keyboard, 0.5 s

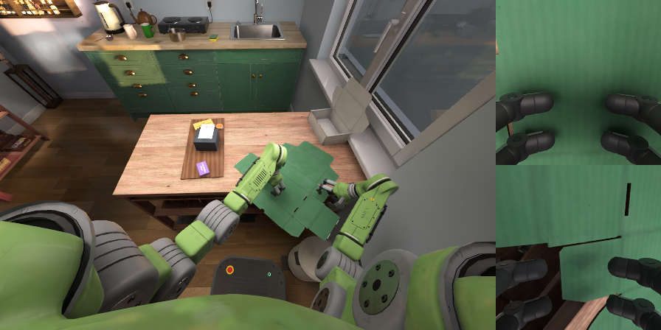R 364 725 327, -31 91 29, -66 -42 62, 48, tips 18 -32 131, 18 32 131, -18 32 131, -18 -32 131. L 110 736 375, 4 100 -4, 70 -6 -71, 40, tips 18 28 131, 18 -28 130, -18 -28 130, -18 28 131. Base. Camera 1518, 0 82 57, 100 0 0

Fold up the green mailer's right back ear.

R> a25 f5 w24 L> f4 s1 z4 middle 0 -1 0
